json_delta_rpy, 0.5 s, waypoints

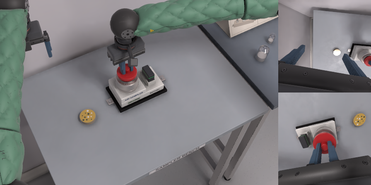R 802 179 152, 0 0 -100, 0 100 0, 18. L 902 455 262, 0 0 -100, -14 -99 0, 110. Camera 116 528 1135, 49 -28 -83, -49 -87 1

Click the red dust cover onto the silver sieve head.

{"right": {"position": {"x": -0.5, "y": 0.1, "z": -7.2}, "rotation": {"roll": 0.0, "pitch": -0.1, "yaw": 0.0}, "grip": 0.00}, "left": {"position": {"x": -0.4, "y": -0.4, "z": 0.5}}}
